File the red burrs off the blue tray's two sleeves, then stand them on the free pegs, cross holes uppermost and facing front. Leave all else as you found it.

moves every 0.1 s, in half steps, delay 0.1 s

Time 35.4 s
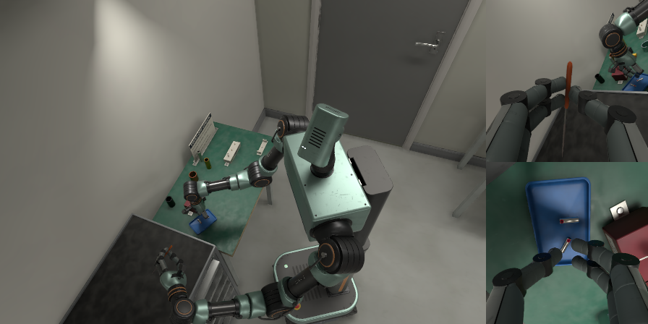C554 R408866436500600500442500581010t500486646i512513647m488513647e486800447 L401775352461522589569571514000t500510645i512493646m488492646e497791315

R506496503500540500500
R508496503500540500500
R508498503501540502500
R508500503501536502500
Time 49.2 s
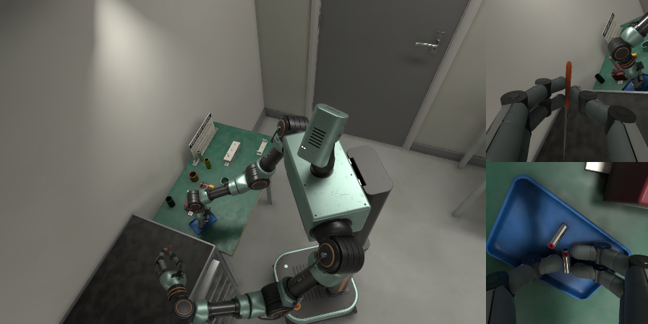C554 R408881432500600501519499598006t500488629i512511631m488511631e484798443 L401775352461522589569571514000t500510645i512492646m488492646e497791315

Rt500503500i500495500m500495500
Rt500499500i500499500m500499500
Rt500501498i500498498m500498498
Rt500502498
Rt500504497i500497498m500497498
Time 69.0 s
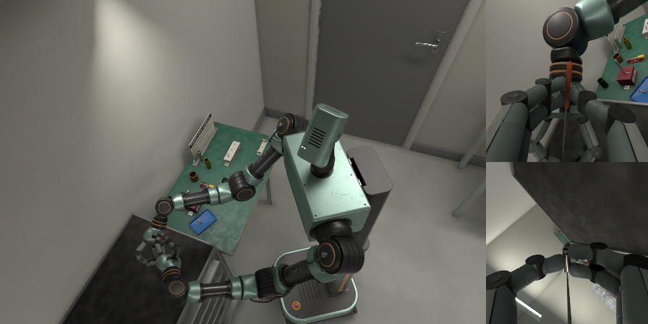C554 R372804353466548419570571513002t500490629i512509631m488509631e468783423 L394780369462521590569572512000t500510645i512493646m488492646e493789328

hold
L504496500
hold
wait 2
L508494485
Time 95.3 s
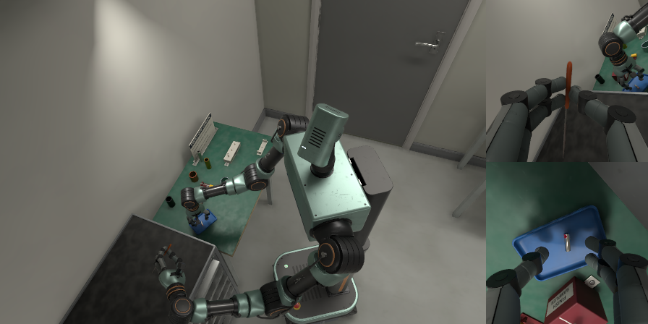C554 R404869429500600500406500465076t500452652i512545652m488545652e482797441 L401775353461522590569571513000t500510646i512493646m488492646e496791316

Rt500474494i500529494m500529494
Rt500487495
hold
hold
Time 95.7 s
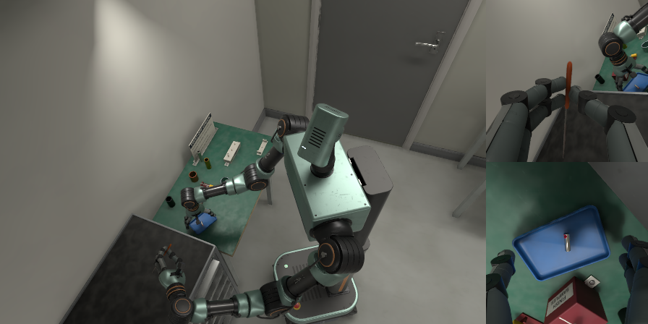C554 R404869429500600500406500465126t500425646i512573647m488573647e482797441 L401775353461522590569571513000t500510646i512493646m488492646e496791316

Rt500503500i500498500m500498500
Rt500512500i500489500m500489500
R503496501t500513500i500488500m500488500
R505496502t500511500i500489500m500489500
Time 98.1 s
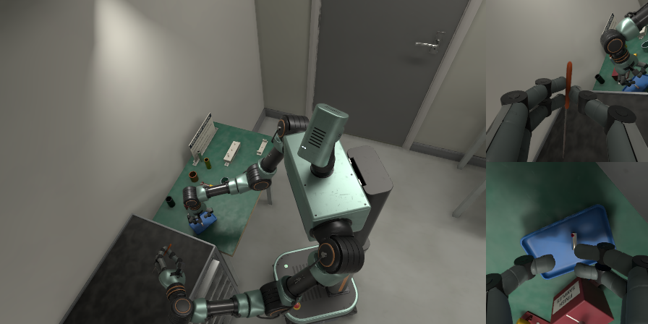C554 R407868430500600500406500465018t500480630i512516631m488515631e485799442 L401775353461522590569571513000t500510646i512493646m488492646e496791316

R504500500500498500500t500501499i500498499m500499499
R504500500t500502500i500499500m500500499
R503500501t500501500m500501500
Rm500501500
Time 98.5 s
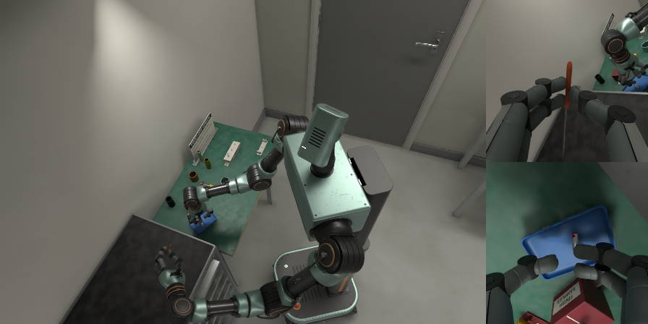C554 R407869430500600500407500464015t500483630i512515631m488515630e485799442 L401775353461522590569571513000t500510646i512493646m488492646e496791316

hold
R503500501
hold
hold
hold
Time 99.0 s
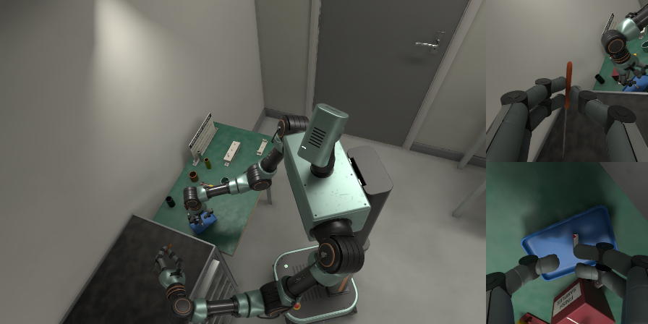C554 R407869430500600500407500464014t500483630i512515631m488515630e485799442 L401775353461522590569571513000t500510646i512493646m488492646e496791316

hold
R502500499
R502502499
R502514499
R501526502
R503534501
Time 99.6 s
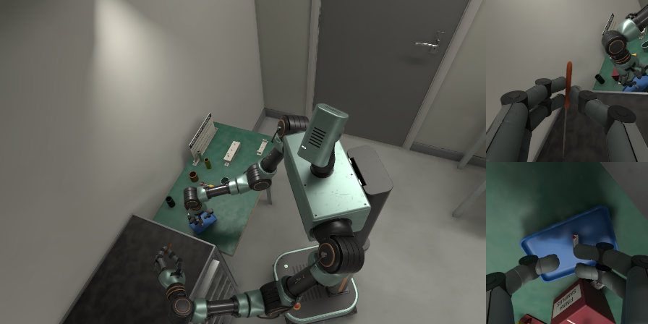C554 R407872430500600500407500464014t500483630i512515631m488515630e485799442 L401775353461522589569571513000t500510646i512493646m488492646e496791316

R503532501
R502520499
hold
hold
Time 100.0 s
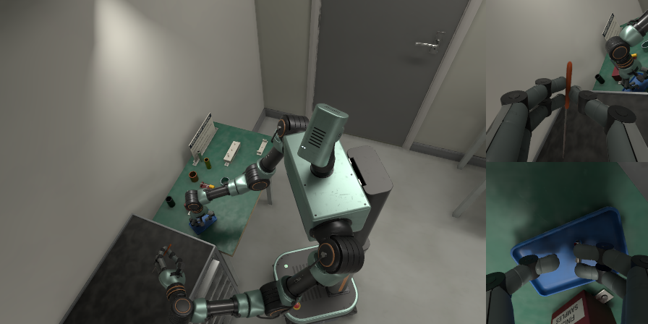C554 R407877430500600500407500464014t500483630i512515631m488515630e483798442 L401775353461522589569571513000t500510646i512493646m488492646e496791316

hold
R504504500
R504510500
R503508501
R503504501
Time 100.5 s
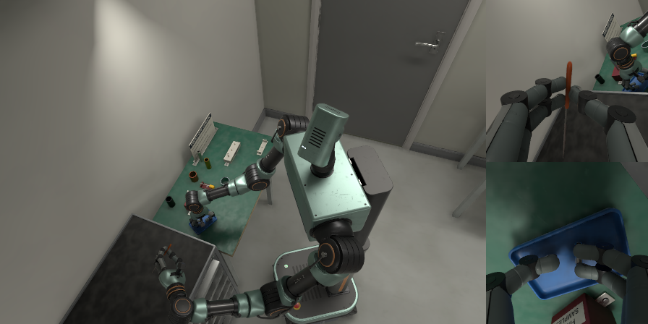C554 R407879430500600500407500464014t500483630i512515631m488515630e483798442 L401775353461522590569571513000t500510646i512493646m488492646e496791316

R503502501
Ri500501500
R500500500
Rm500500501
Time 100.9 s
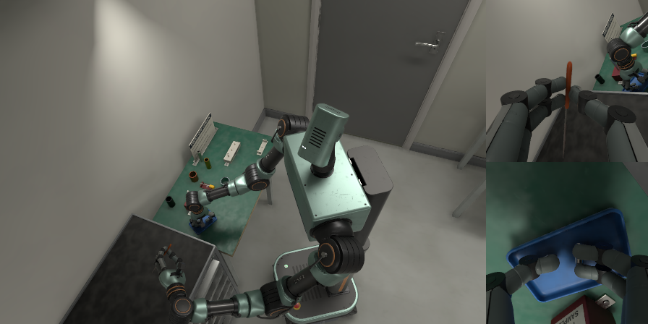C554 R407879430500600500407500464014t500483630i512514630m488515630e483798442 L401775353461522590569571513000t500510646i512493646m488492646e496791316

R497500499i500502501
R497500499
R500498500
R503496501
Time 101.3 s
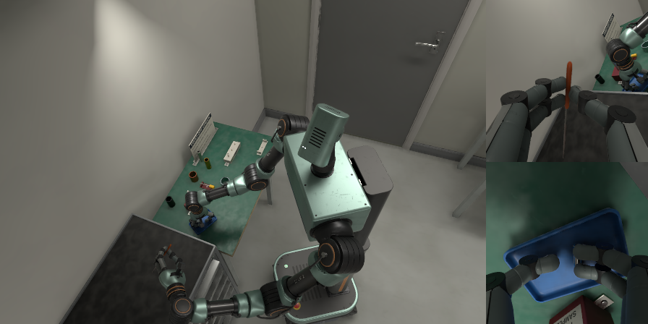C554 R406879429500600500407500464014t500483630i512515630m488515630e482797441 L401775353461522590569571513000t500510646i512493646m488492646e496791316

R503494501
R502490499m500500501
R495490496 Li500510496
R490492494i500499500m500500499
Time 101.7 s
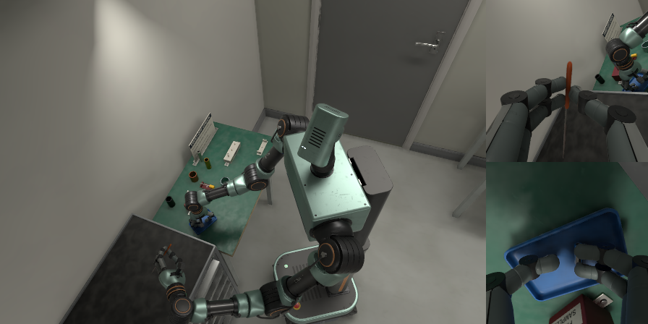C554 R406878429500600500407500464015t500483630i512516631m488515631e482797441 L401775353461522590569571513000t500510646i512493646m488492646e496791316

R486494491
R489496492
hold
hold
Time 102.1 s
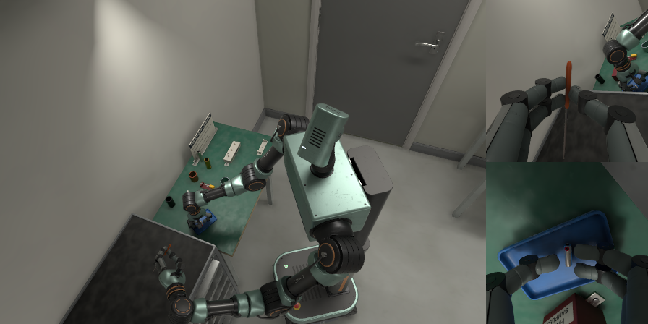C554 R403878428500600500407500464014t500483630i512515631m488515630e479795440 L401775353461522589569571513000t500510646i512492647m488492646e496791316

hold
R503500501
R503504501500498500500
R501508502
R501510502500498500500
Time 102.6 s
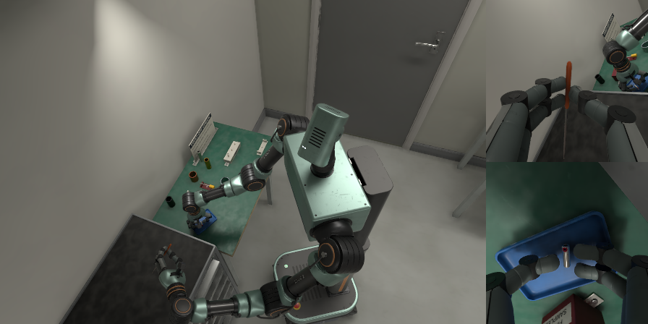C554 R404878428500600500407500463014t500483630i512515631m488515630e479795440 L401775353461522590569571513000t500510646i512492647m488492646e496791316

R503510501
R502508499
R502506499
R503504501
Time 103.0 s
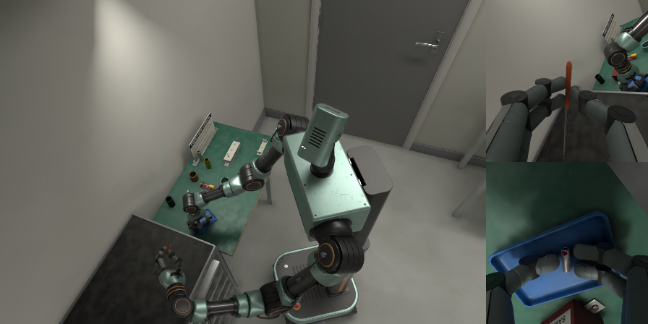C554 R403881428500600500407500463014t500483630i512515631m488515630e477794440 L401775353461522589569571513000t500510646i512492647m488492646e496791316

hold
hold
hold
R503496501
R503494501t500504500i500496500m500496501
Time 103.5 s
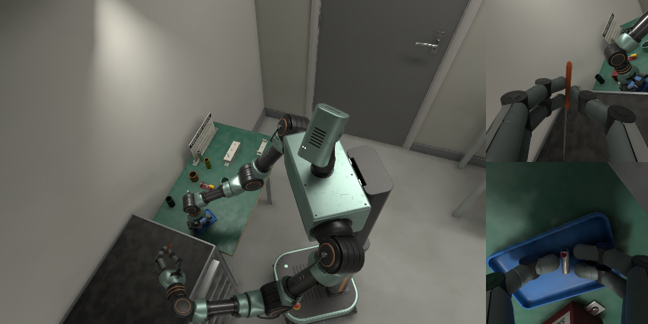C554 R403881428500600500407500463014t500484630i512515631m488515630e477794440 L401775353461522590569571513000t500510646i512492647m488492646e496791316

R503494501t500505500i500495500
Ri500495500m500495500
Rt500504500i500495500m500495500
Rt500504500i500495500m500495500
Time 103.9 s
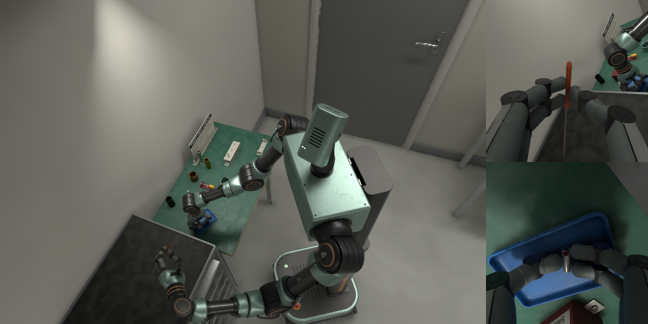C554 R403881428500600500407500463005t500488630i512510631m488511631e477794440 L401775353461522590569571513000t500510646i512492647m488492646e496791316

Rt500499500i500495500m500495500
Rt500500499i500499499m500499499
Rt500502497i500498498m500498498
Rt500504497i500499498m500500498
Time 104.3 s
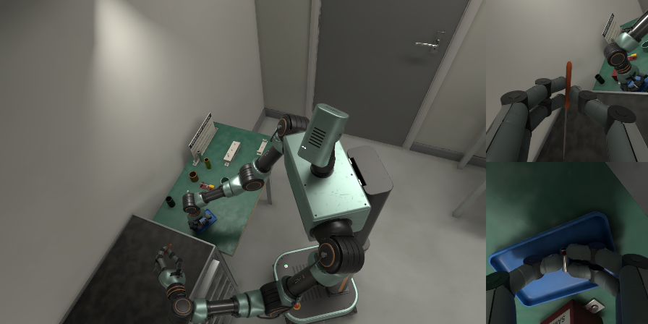C554 R403881428500600500407500463003t500488630i512508631m488509631e477794440 L401775353461522590569571513000t500510646i512492647m488492646e496791316

Rt500505498i500497499m500498499
R502496499i500497499m500497499
R502492499t500505498
R503488501t500505497i500495498m500496498
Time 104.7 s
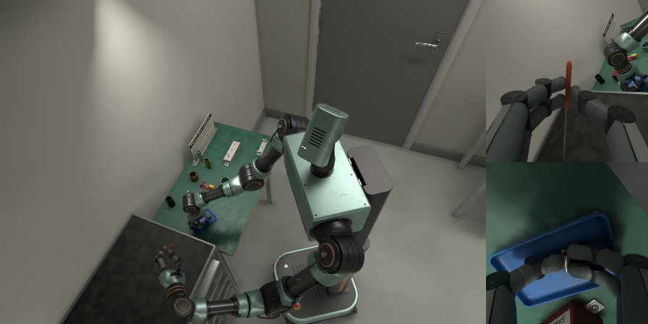C554 R403880428500600500407500463003t500489630i512508631m488509631e477794440 L401775353461522590569571513000t500510646i512492647m488492646e496791316

R503482501t500506497i500495497
R503476501
R503464501t500507496i500494497m500495498
R503454501
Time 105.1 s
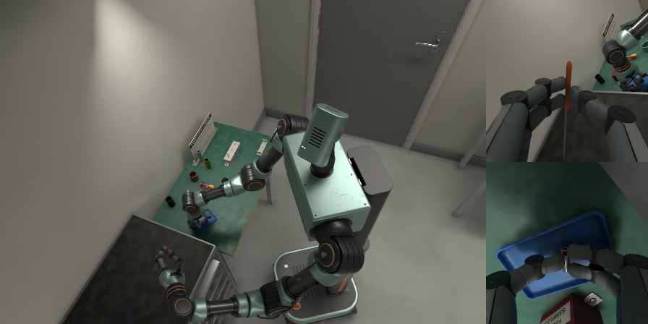C554 R403876428500600500407500463002t500489630i512508631m488509631e480796440 L401775353461522590569571513000t500510646i512492647m488492646e496791316

R503454501
R502460499500504500500
R502476499500520500500
R502490499500542500500
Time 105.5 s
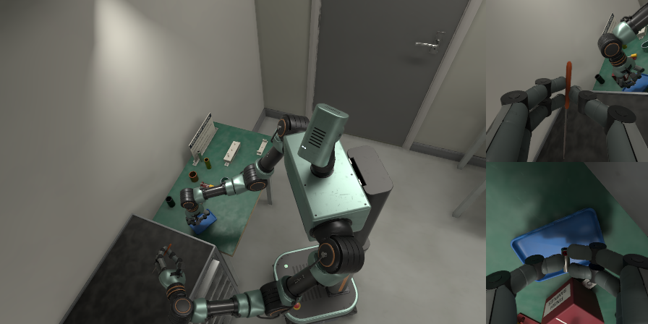C554 R403868428500600500405500468002t500489630i512508631m488509631e481797441 L401775353461522590569571513000t500510646i512492647m488492646e496791316

R503498501499568498500
R503498501500586500500
R501498502500596500500
R502498499500600500500
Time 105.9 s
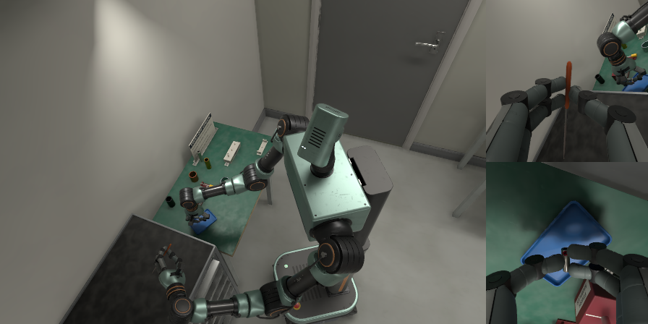C554 R404868428500600500403500524002t500489630i512508631m488509631e481797441 L401775353461522589569571513000t500510646i512492647m488492646e496791316

R502496499500600500500
R503498501500600500500
R503498501500602500500
R503498501500600500500
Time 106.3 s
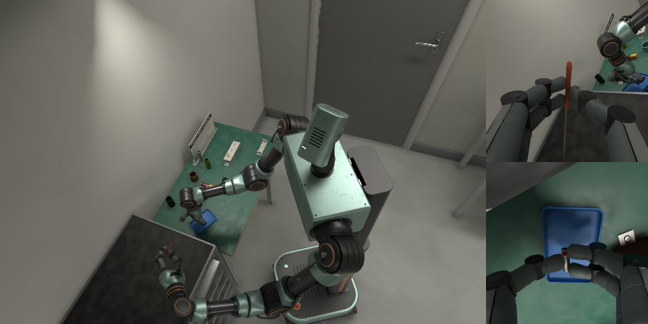C554 R403868428500600500443500582002t500489630i512508631m488509631e481797441 L401775353461522590569571513000t500510646i512492647m488492646e496791316

R502498499500600500500
R503498501500596500500
R503498501500582500500
R501496502500560500500
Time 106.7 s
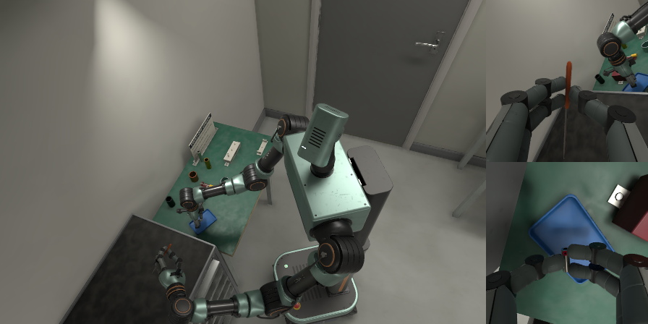C554 R403868428500600500505500600002t500489630i512508631m488509631e481797441 L401775353461522590569571513000t500510646i512492647m488492646e496791316

R485484506498536505500
R465468511497520511500
R445452515492512515500
R432438518490514519500
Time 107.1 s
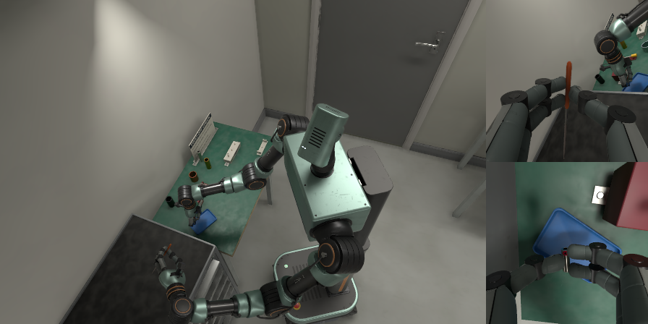C554 R396863430494600497524504597002t500489630i512508631m488509631e479795443 L401775353461522590569571513000t500510646i512492647m488492646e496791316

R425428517489516522500
R426424514487516523500
R429420508484516522500
R430416505482518521500
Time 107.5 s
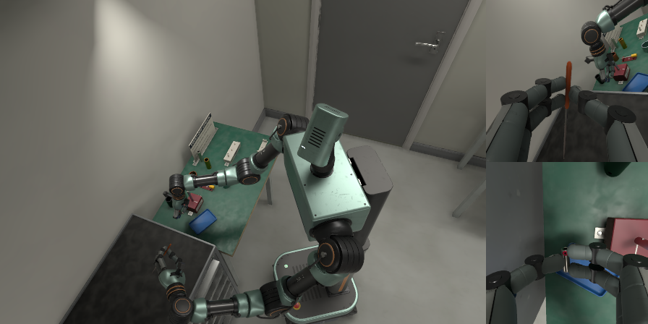C554 R380848432478597489534518592002t500489630i512508631m488509631e473791447 L401775353461522589569571513000t500510646i512492647m488492646e496791316

R435416496479518520500
R438416490477516521500
R443414478474516520500
R447412469471516518500
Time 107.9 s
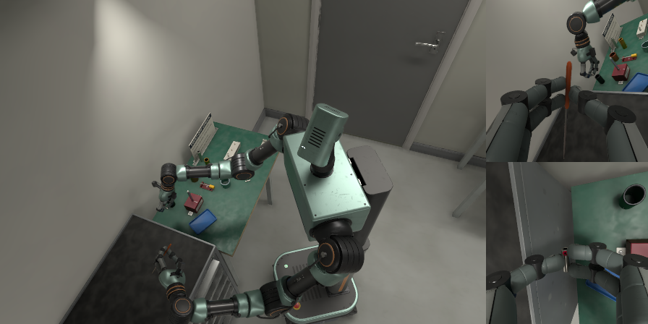C554 R368832430464591479540535585002t500489630i512508631m488509631e469787450 L401775353461522589569571513000t500510646i512492647m488492646e496791316

R457420457469516514500
R463426447465514511500
R474438433463512508500
R482446423463510503500
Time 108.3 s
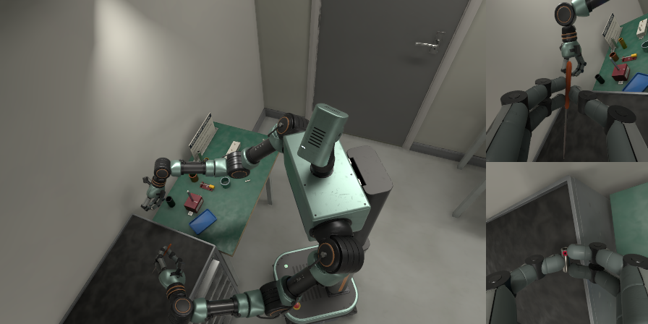C554 R358816420453581463545557569002t500489630i512508631m488509631e464783449 L401775353461522589569571513000t500510646i512492647m488492646e496791316

R493454413464510501500
R500460405462508497500
R510472402462506493500
R516478397463504490500
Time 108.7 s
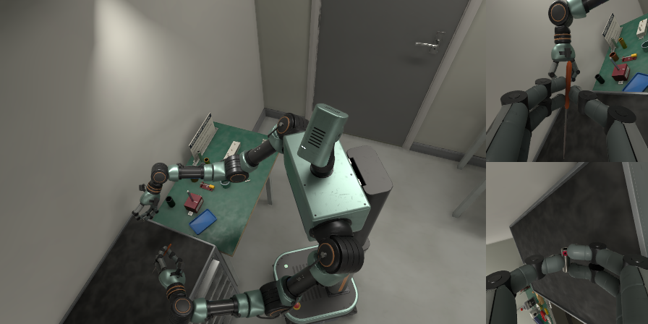C554 R357807399452568445550573546002t500489630i512508631m488509631e463782442 L401775353461522589569571513000t500510646i512492647m488492646e497791316

R524484395467502488500
R527488397468500487500
R533492395469500485500
R537494399471500484500
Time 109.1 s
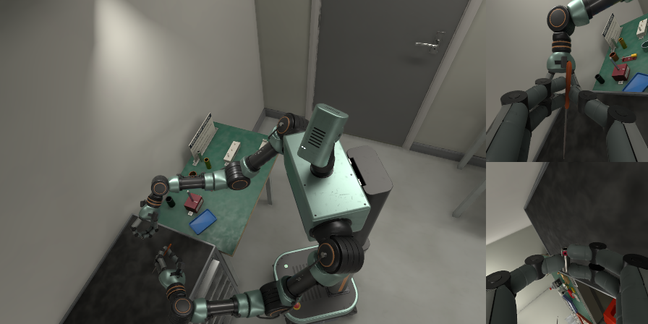C554 R362804377457558431558576528002t500489630i512508631m488509631e465782433 L401775353461522589569571513000t500510646i512492647m488492646e497791316

R541496402473500483500
R542498408475498482500
R537498424478498484500
R529496444485498488500
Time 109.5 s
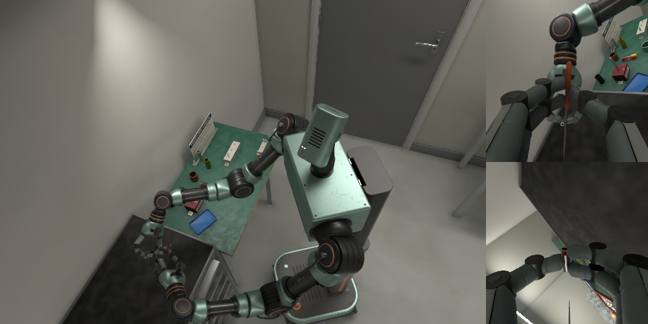C554 R369804359464551422567573516002t500489630i512508631m488509631e467783426 L401775353461522590569571513000t500510646i512492647m488492646e497791316

R519498472
hold
hold
hold
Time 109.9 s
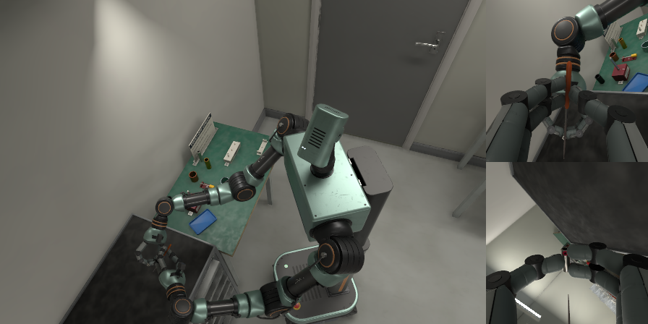C554 R372804353466548419570571513002t500489630i512508631m488509631e469783423 L401775353461522590569571513000t500510646i512492647m488492646e496791316

hold
L497502520
L489506540
L482510559
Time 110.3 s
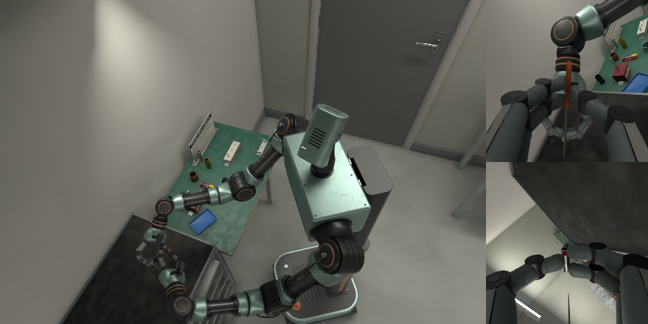C554 R372804353466548419570571513002t500489630i512508631m488509631e469783423 L400776355461522590569571513000t500510646i512492647m488492646e496791317

L477512568
L479512563
L483508550499502503500
L492504527
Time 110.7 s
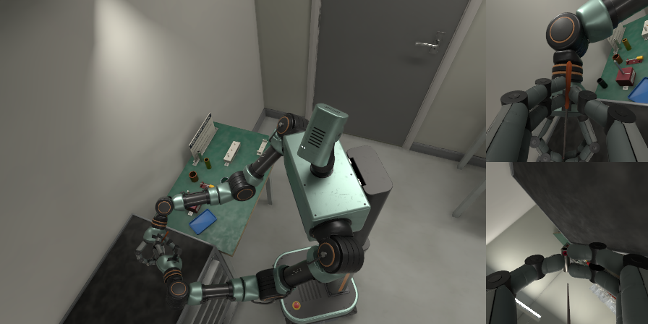C554 R372804354466548419570571513002t500489630i512508631m488509631e469783423 L394779369462522590569571513000t500510646i512492647m488492646e493789328

L500500509
L504498500
hold
hold
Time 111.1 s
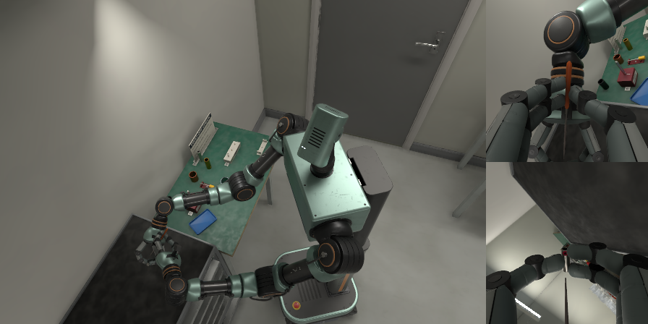C554 R372804353466548419569571513002t500489630i512508631m488509631e469783423 L394779370462522590569572512000t500510646i512492647m488492646e492789329

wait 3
L503498501
Li500511495m500511495
hold
Ri500493496
hold
hold
L500500500
L498504496
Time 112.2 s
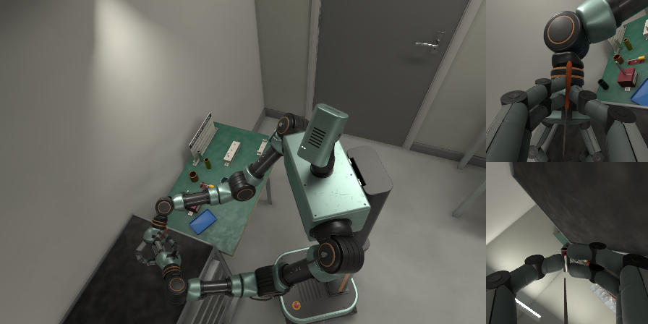C554 R372804354466548419569571513002t500489630i512508631m488509631e469783423 L394779370462522590569571512000t500510646i512492646m488492646e492789329

L496508493
L494510492
L493510490
L494508492
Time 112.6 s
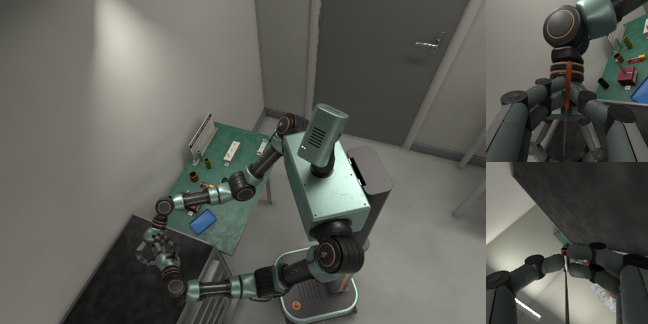C554 R372804354466548419569571513002t500489630i512508631m488509631e469783423 L392781369462521590569571512000t500510646i512492646m488492646e491788328

L495506496
L496504497
L499504498
L499502498
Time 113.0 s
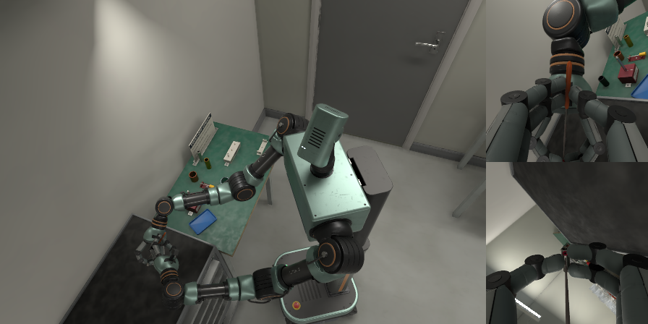C554 R372804354466548419569571513002t500489630i512508631m488509631e469783423 L391783368462521590569571512000t500510646i512492646m488492646e491788327

L499500498
L499500498
L500502500
hold
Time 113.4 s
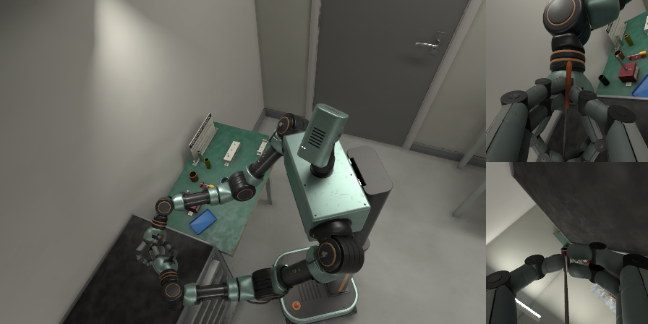C554 R372804354466548419569571513002t500489630i512508631m488509631e469783423 L390783367462521590569571512000t500510646i512492646m488492646e490787326

L503498501
hold
hold
L502498499
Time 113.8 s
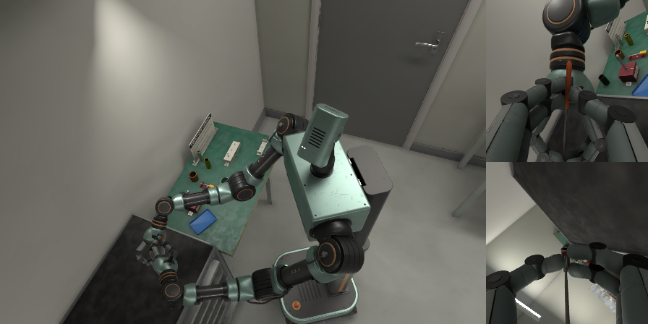C554 R372804354466548419570571513002t500489630i512508631m488509631e469783423 L390784367462521590569571512000t500510646i512492646m488492646e490787326

L502500499
hold
R503496501
hold
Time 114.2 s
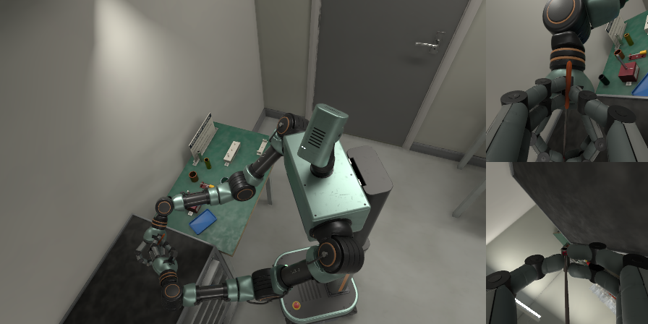C554 R372804353466548419570571513002t500489630i512508631m488508631e469783423 L390784367462521590569572512000t500510646i512492646m488492646e490787326

hold
L499496503
L497492504
L495492503
L496492502
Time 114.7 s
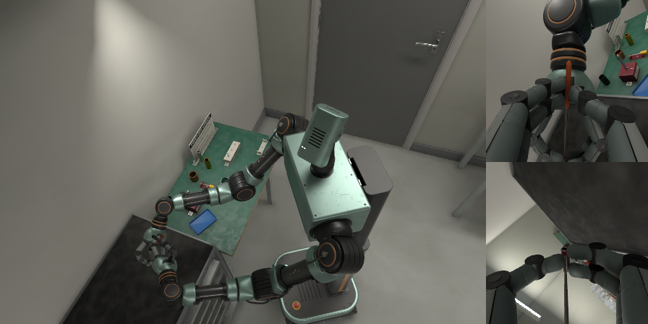C554 R372804353466548419569571513002t500489630i512508631m488508631e468783423 L389783367462522590569571512000t500510646i512492646m488493646e489786326

hold
L504496500
L506496499
hold
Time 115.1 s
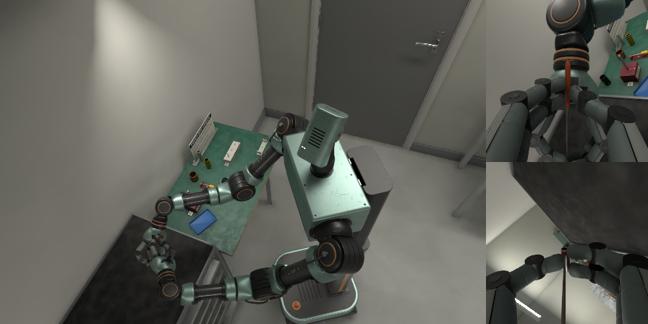C554 R372804353466548419569571513002t500489630i512508631m488508631e469783423 L389783367462522590569571512000t500510646i512492647m488493646e489786326

L504496498
L504498498
L508502498
L512508501
